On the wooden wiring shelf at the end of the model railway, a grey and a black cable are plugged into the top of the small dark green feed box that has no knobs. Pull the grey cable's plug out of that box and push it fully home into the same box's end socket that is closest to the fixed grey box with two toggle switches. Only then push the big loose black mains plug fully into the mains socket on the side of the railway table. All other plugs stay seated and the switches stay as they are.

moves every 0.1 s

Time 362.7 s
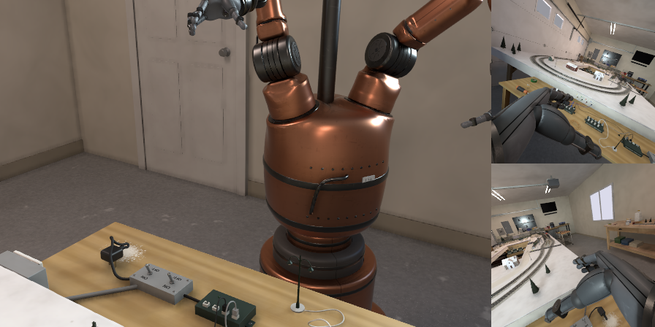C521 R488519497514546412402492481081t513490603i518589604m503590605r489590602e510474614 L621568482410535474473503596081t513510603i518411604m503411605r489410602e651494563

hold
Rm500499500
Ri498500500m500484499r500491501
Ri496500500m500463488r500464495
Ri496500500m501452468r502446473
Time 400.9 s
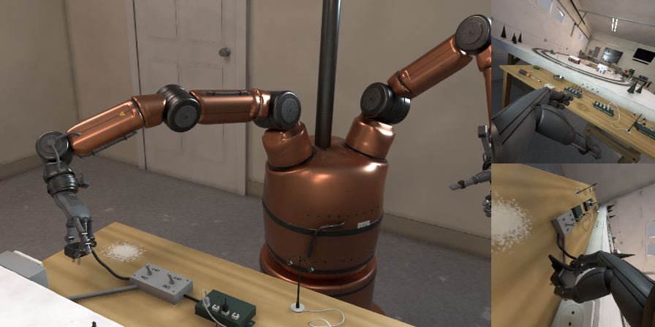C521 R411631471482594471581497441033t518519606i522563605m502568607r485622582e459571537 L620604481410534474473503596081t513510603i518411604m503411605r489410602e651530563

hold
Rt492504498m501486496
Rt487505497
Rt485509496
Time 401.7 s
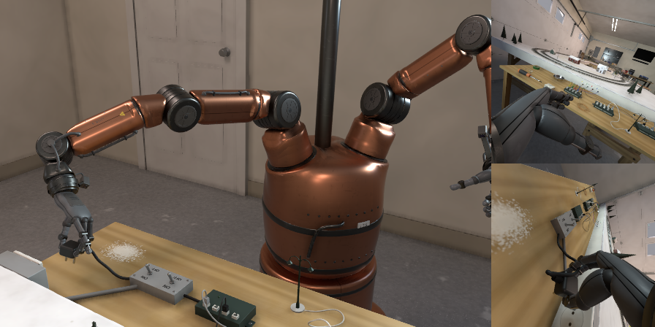C521 R411631471482594471581497441030t500517603i521556604m503563606r485622582e459571537 L620604481410534474473503596081t513510603i518411604m503411605r489410602e651530563

hold
hold
Rt512518497
Rt515518497i501510500
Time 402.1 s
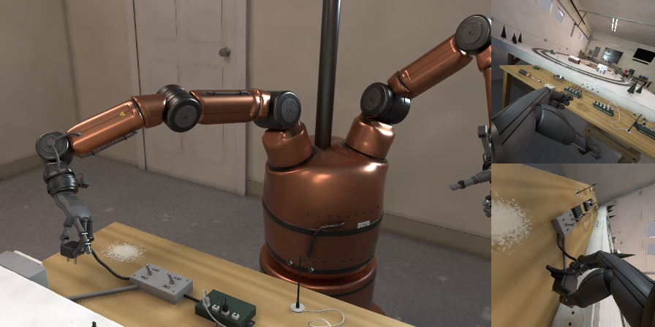C521 R411631471482594471581497441031t506516605i521557604m502562606r485622582e459571537 L620604481410534474473503596081t513510603i518411604m503411605r489410602e651530563

Ri501514501
Rt505518497i501514501
Rt493514497i502514500
Rt484513496i503514498
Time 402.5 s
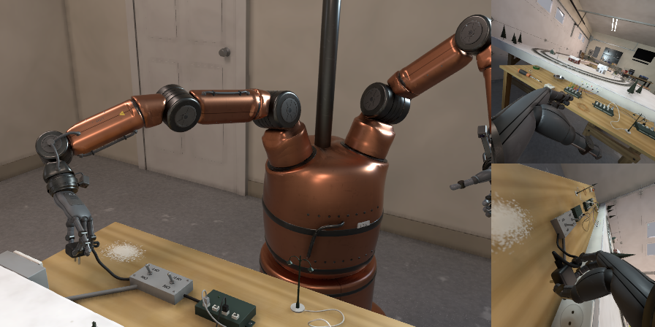C521 R411631471482594471581497441034t520521605i523574605m502562606r485622582e459571537 L620604481410534474473503596081t513510603i518411604m503411605r489410602e651530563

Rt483512496i503514497m502488496
Rt486511496i503514496m502486495
Rt492510497i502514496m503483495
Rt496509498i502514495
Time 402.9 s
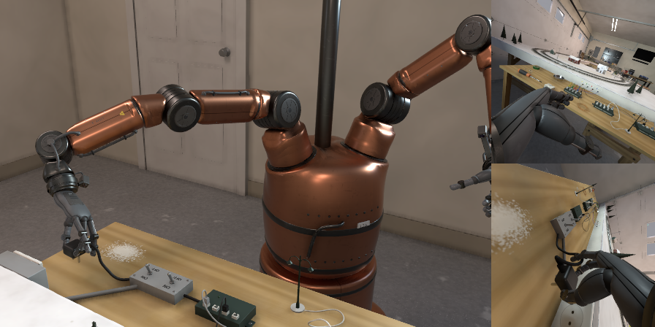C521 R411631471482594471581497441042t507521604i527586603m502565607r485622582e459571537 L620604482410534474473503596081t513510603i518411604m503411605r489410602e651530563

Rt498509498i502514494
Rt499510498i502513494m501483495
hold
hold
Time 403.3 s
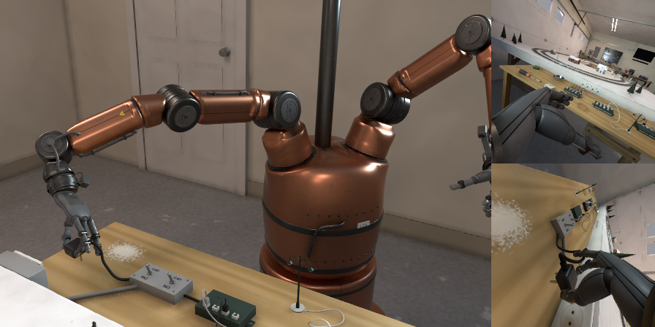C521 R411631471482594471581497441048t507521605i529600598m504565607r485622582e459571537 L620604482410534474473503596081t513510603i518411604m503411605r489410602e651530563

hold
hold
R501500503
R501500506500500499500
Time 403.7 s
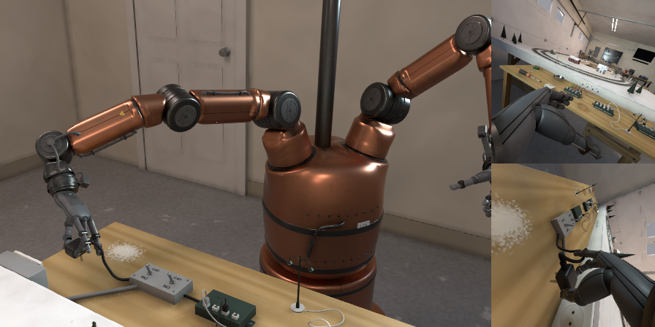C521 R411631471482594471581497441049t507522605i529601598m504565607r485622582e459570537 L620604481410534474473503596081t513510603i518411604m503411605r489410602e651530563

R501498511501500499500
R501498516502500499500
R502498518502500499500
R502498519502500499500
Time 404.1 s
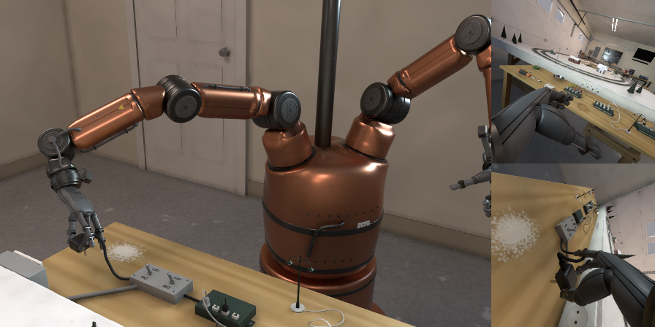C521 R412630477484595472580496441049t507522605i530601598m503565607r485622582e459565539 L620604482410534474473503596081t513510603i518411604m503411605r489410602e651530563

R502498519
R502498518502500499500
R501497514
R500497509
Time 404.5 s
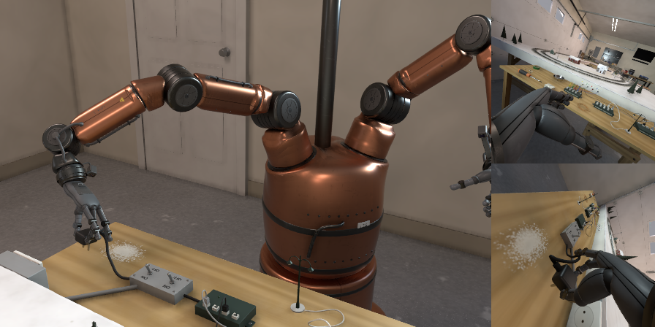C521 R413630484485596475580497441050t507521605i530603596m504564607r485622582e460559540 L620604481410534474473503596081t513510603i518411604m503411605r489410602e651530563

hold
R500499502
hold
hold
Ri491507496
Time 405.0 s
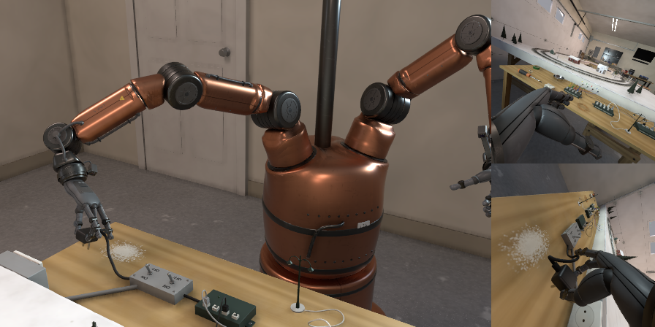C521 R413630485485596475580497441051t507521605i530604595m504564607r485622582e460558541 L620604481410534474473503596081t513510603i518411604m503411605r489410602e651530563

Ri491510493
hold
R500499501i498505495
Ri500505495
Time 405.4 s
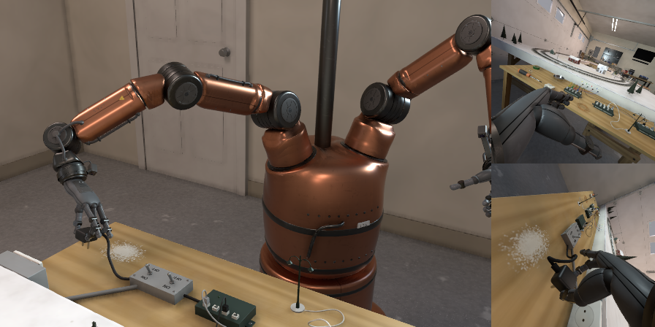C521 R413630485485596475580497441056t506520605i522613590m504563607r485622582e460558541 L620604482410534474473503596081t513510603i518411604m503411605r489410602e651530563

Rt499512497
Rt499513497i500505495m500486495
hold
hold
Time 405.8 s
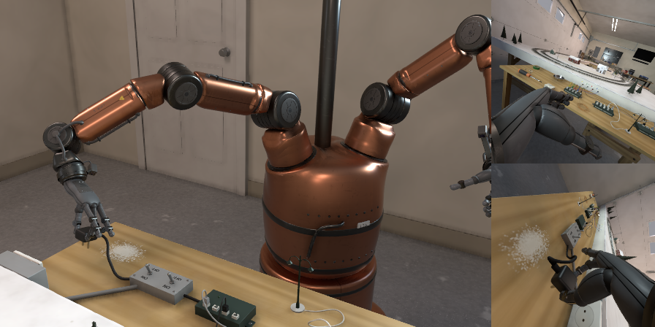C521 R413630485485596475580497441059t506519605i522618585m503562606r485622582e460558541 L620604482410534474473503596081t513510603i518411604m503411605r489410602e651530563

hold
hold
hold
R499503502500500499500
R498508505
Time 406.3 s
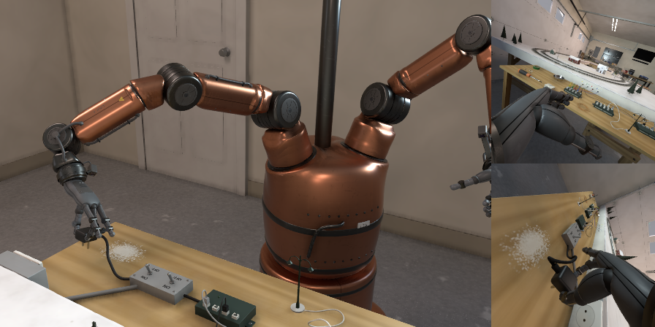C521 R413630486486596475580496441059t506519605i522618584m503562606r485622582e460559541 L620604482410534474473503596081t513510603i518411604m503411605r489410602e651530563

R496513507500500498500
R496516508500500497500
R496516507500500497500
R497513505500500498500
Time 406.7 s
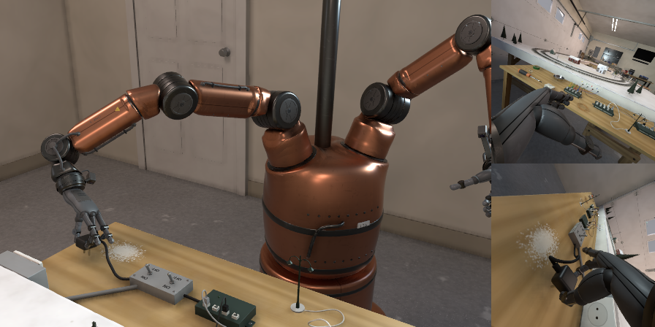C521 R411637489489596475580493440059t506519605i522618584m503562606r485622582e457564542 L620604482410535474473503596081t513510603i518411604m503411605r489410602e651530563

R499509502501499499500
R500505501501499499500
R501502502503500498500
R501500503505500497500
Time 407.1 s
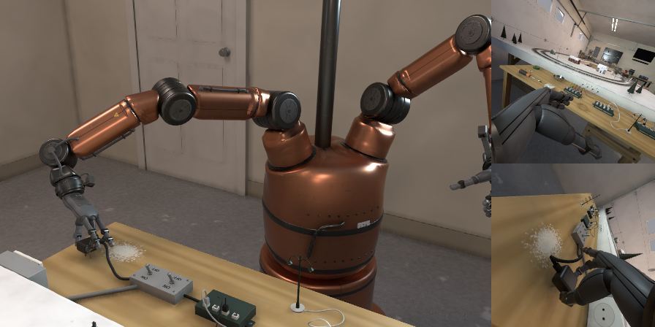C521 R411639489492597478580493440059t506519605i522618584m503562606r485622582e456568542 L620604482410534474473503596081t513510603i518411604m503411605r489410602e651530563

R502500503506500497500
R502500503506500497500
R502499503505500497500
R500499502503500498500
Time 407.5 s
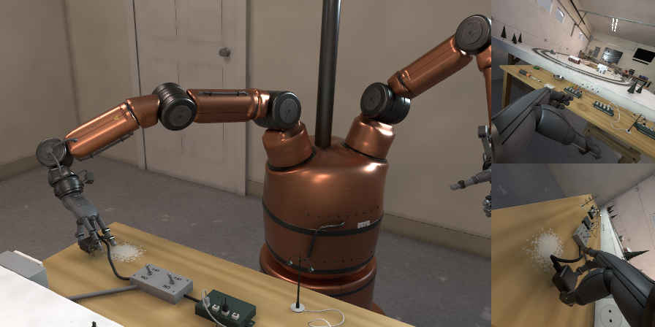C521 R412639491496599485580494440059t506519605i522618584m503562606r485622582e456571541 L620604481410534474473503596081t513510603i518411604m503411605r489410602e651530563

hold
hold
hold
R500497500500501500500
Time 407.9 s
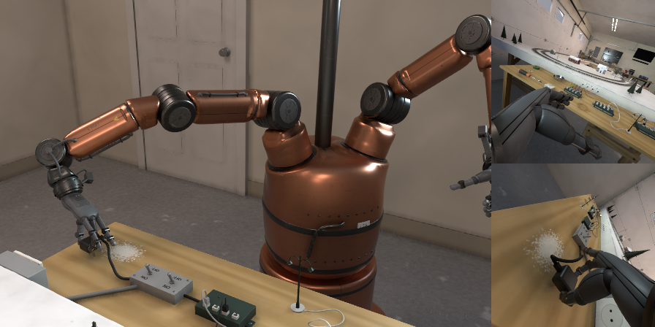C521 R412639491497599486579494440059t506519605i522618584m503562606r485622582e455572541 L620604481410534474473503596081t513510603i518411604m503411605r489410602e651530563

R500494500500503500500
R499491499501506499500
R498488497502509499500
R497488495502512499500
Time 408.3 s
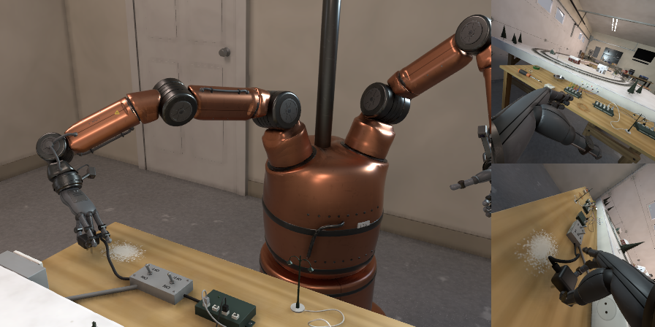C521 R411636490496599488572495431059t506519605i522618584m503562606r485622582e457568541 L620604481410534474473503596081t513510603i518411604m503411605r489410602e651530563

R497488493503514500500
R496489492503515499500
R495489492503515499500
R495489492503515499500
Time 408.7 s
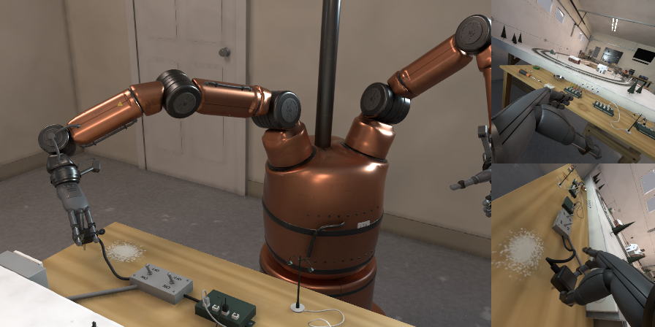C521 R409631486495600494555498417059t506519605i522618584m503562606r485622582e459563540 L620604481410534474473503596081t513510603i518411604m503411605r489410602e651530563

R496489492503515499500
R497491494502512500500
R498494496501508500500
R499496498
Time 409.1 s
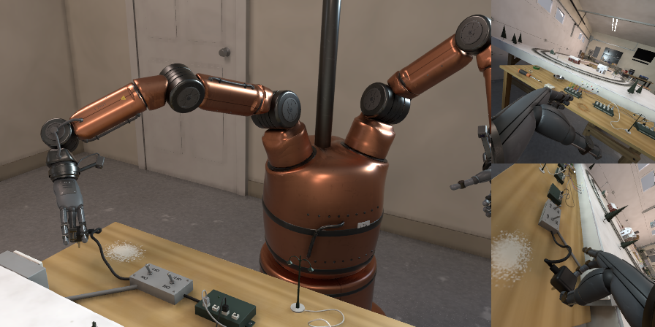C521 R408629484495600498542500409059t506519605i522618584m503562606r485622582e462559538 L620604481410534474473503596081t513510603i518411604m503411605r489410602e651530563

R499498500500501500500
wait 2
Ri499496503
Ri498490509
Ri497493506
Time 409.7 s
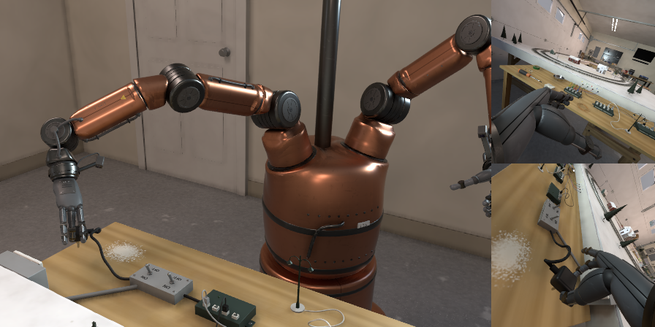C521 R408628484495600498541500409057t506519605i521614588m503562606r485622582e462559538 L620604481410534474473503596081t513510603i518411604m503411605r489410602e651530563

Ri498488508
Ri500487508
Ri502487507
Ri504486506
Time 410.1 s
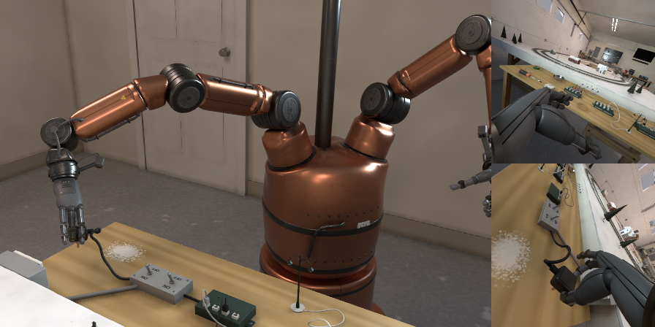C521 R408628484495600498541500409050t505519605i520600598m503563606r485622582e462559538 L620604481410534474473503596081t513510603i518411604m503411605r489410602e651530563

Ri502486505
Ri501486504
Ri499486503
Ri499486502
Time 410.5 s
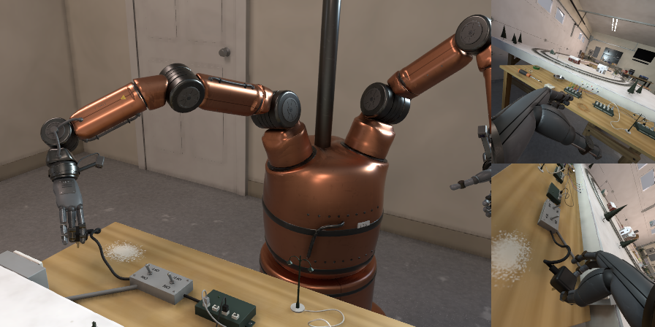C521 R408628484495600498541500409041t505519605i522583603m503563606r485622582e462559538 L620604481410534474473503596081t513510603i518411604m503411605r489410602e651530563

Ri498486501
Ri498486500
hold
hold
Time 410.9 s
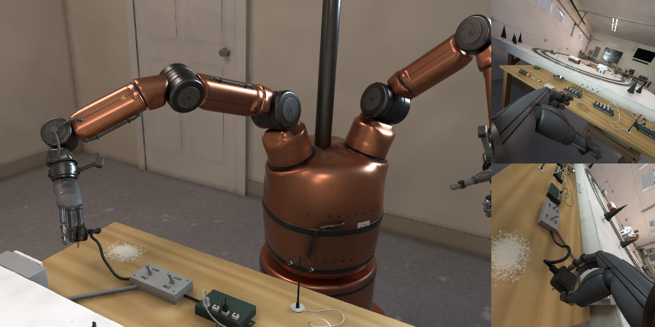C521 R408628484495600498541500409033t505519605i520566604m503563606r485622582e462559538 L620604481410534474473503596081t513510603i518411604m503411605r489410602e651530563

hold
R500499499498499501500
R500499498496498503500
R499500497494496507500
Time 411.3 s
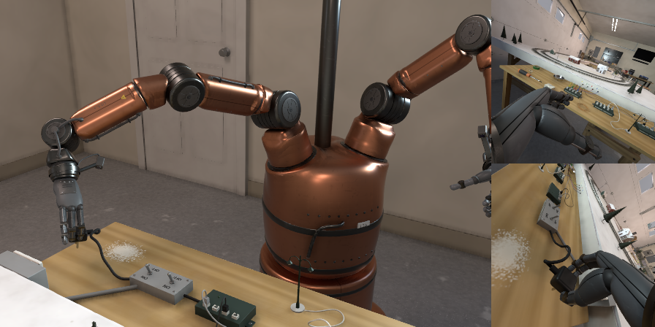C521 R408628483493600495542498409032t505519605i520565604m503563606r485622582e462558539 L620604481410534474473503596081t513510603i518411604m503411605r489410602e651530563

R499500495491494509500
R499500494489493511500
R498501494488493512500
R498501493488493512500
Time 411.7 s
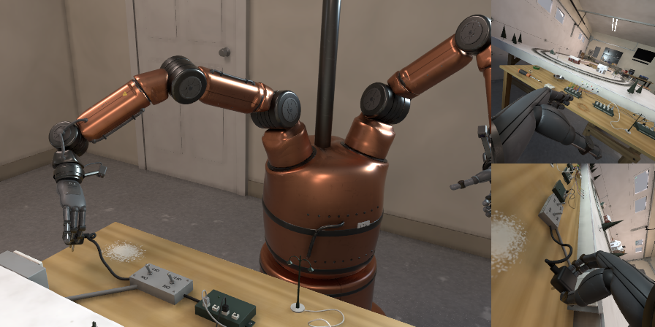C521 R407629481481596481550493414032t505519605i520565604m503563606r485622582e463554540 L620604482410534474473503596081t513510603i518411604m503411605r489410602e651530563

R498502493488493512500
R498502493488493512500
R498502494488493512500
R497502494488492512500e493503509
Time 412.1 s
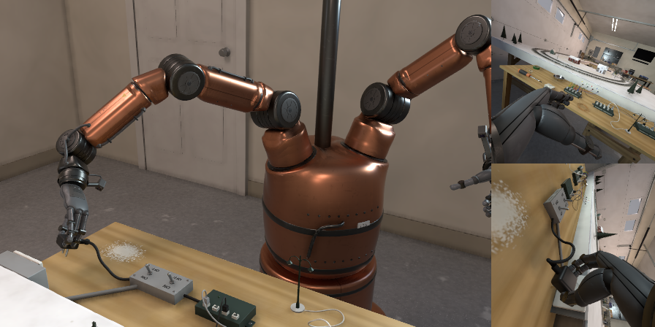C521 R406630476466585459562487423032t505519605i520565604m503562606r485622582e461553543 L620604482410534474473503596081t513510603i518411604m503411605r489410602e651530563

R497502493488492512500
R497502493488493512500
R498502492488493512500
R498503493488492512500
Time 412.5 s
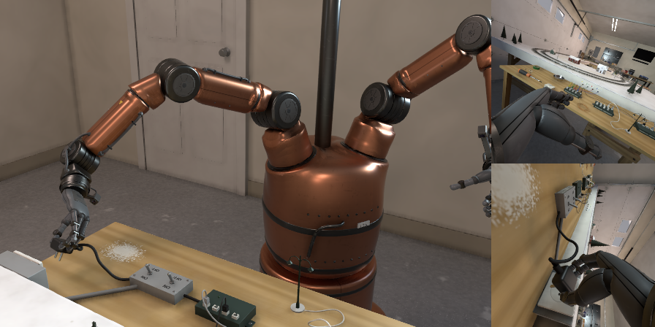C521 R404630473458569441572486432032t505519605i520565604m503562606r485622582e458556545 L620604482410534474473503596081t513510603i518411604m503411605r489410602e651530563

R497503493488492512500
R497503493488492512500
R497502492488493512500
R497503492489493511500
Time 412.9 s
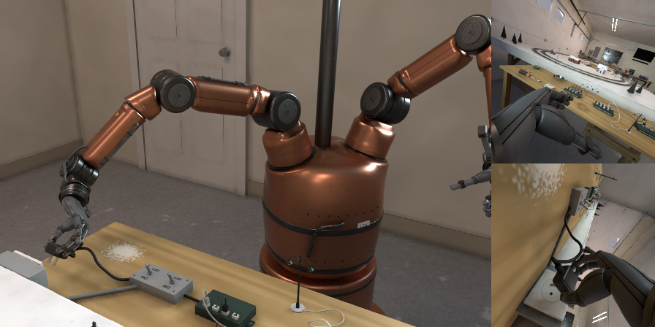C521 R403631469455549425582489443032t505519605i520565604m503562606r485622582e455563546 L620604482410534474473503596081t513510603i518411604m503411605r489410602e651530563

R497503493490494510500
R496504493492496508500
R497504493495497505500
R498503495
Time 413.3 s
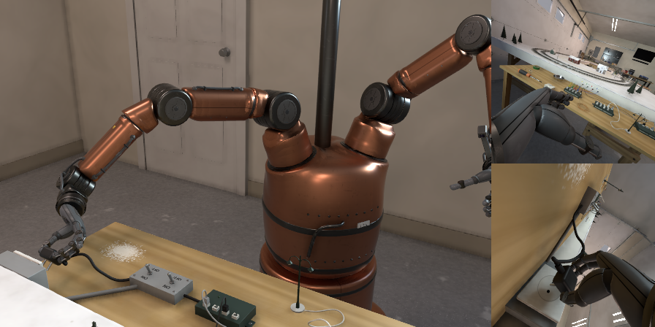C521 R402632466456536418586492450032t505519605i519564604m503562606r485622582e453572546 L620604482410534474473503596081t513510603i518411604m503411605r489410602e651530563

R498502497
R499501499
hold
hold
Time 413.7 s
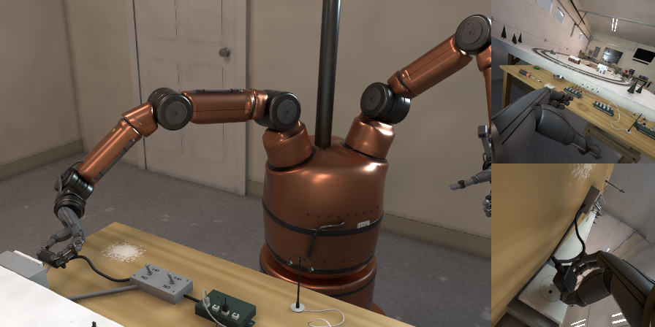C521 R401633465456535417587492451032t505519605i519564604m503562606r485622582e453574546 L620604482410534474473503596081t513510603i518411604m503411605r489410602e651530563

hold
R498496497499501499500
R497494494498502499500
R496493493498502499500
R496494493
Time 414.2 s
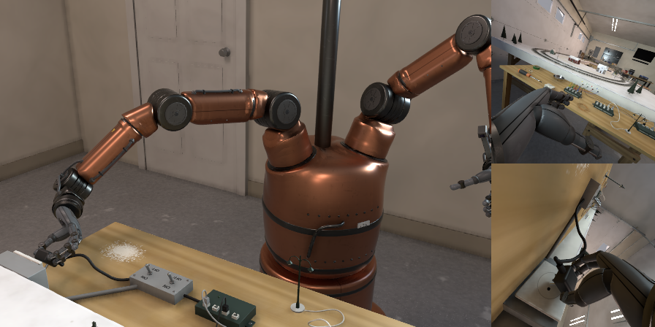C521 R400631463455534417586490449032t505519605i519564604m503562606r485622582e453574545 L620604482410534474473503596081t513510603i518411604m503411605r489410602e651530563

R497497495
R498499497
hold
hold
